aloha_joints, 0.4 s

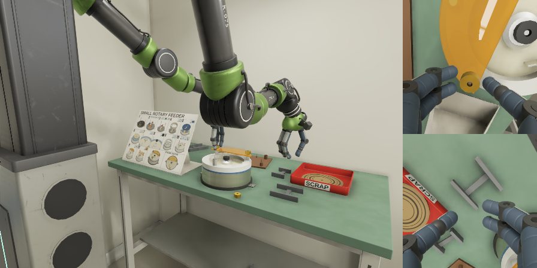R joints 0 13 86 -24 -67 -142, 610 -266 158, 0 -1 -100, -82 57 0, 30, tips 0 -24 145, 12 24 147, -12 23 147. L joints -12 46 31 16 -109 28, 632 76 136, 6 2 -100, -97 -25 -6, 31, tips 0 25 146, 12 -23 147, -12 -23 146. Torso joints 826. Base. Camera -271 -496 409, 79 58 -20, 59 -81 -1
[-0.215, 0.797, 0.534, 0.282, -1.902, 0.488, 0.24, 0.000, 0.025, 0.146, 0.012, -0.023, 0.147, -0.012, -0.023, 0.146, 0.005, 0.234, 1.509, -0.415, -1.165, -2.486, 0.24, 0.000, -0.024, 0.145, 0.012, 0.024, 0.147, -0.012, 0.023, 0.147, 0.826, 0.000, 0.000, 0.000]

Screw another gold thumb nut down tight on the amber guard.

[-0.160, 0.559, 0.962, 0.632, -1.596, 1.449, 0.25, 0.000, 0.024, 0.146, 0.012, -0.024, 0.147, -0.012, -0.023, 0.146, 0.005, 0.235, 1.507, -0.416, -1.165, -2.485, 0.24, 0.000, -0.024, 0.145, 0.012, 0.024, 0.147, -0.012, 0.023, 0.147, 0.826, 0.000, 0.000, 0.000]
